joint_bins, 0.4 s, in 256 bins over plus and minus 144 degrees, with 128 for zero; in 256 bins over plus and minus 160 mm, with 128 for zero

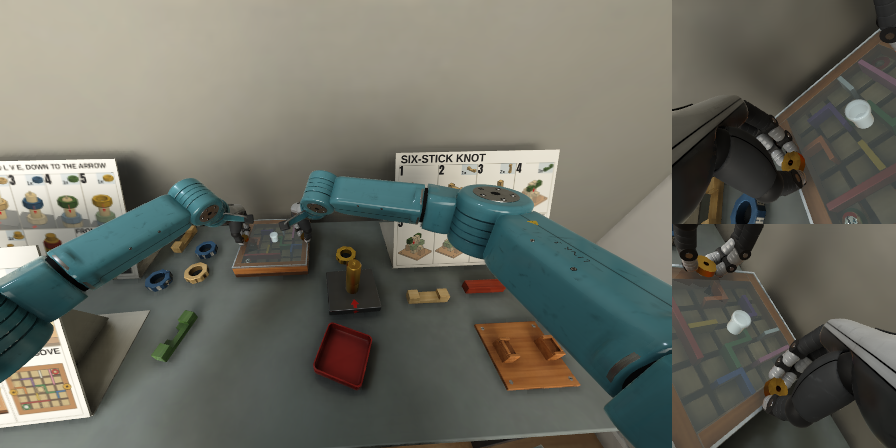R joints 89 17 -88 75 51 -61 53, 647 -47 59, 0 -1 -100, 97 23 0, 17, tips 14 30 124, 24 61 125, 6 62 125. L joints 83 22 -76 71 47 -64 45, 680 121 59, 0 0 -100, -99 12 0, 17, tips 16 -30 124, 24 -63 126, 6 -61 125. Torso joints 239. Base. Head -14 41. Camera 178 -20 501, 73 -18 -66, -24 -97 0

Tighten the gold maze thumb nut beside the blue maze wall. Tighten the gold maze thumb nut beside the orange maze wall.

128 118 129 119 121 108 156 5 128 125 129 128 130 129 128 130 128 129 127 132 115 157 133 75 5 128 128 128 128 129 127 128 128 128 127 128 128 128 128 128
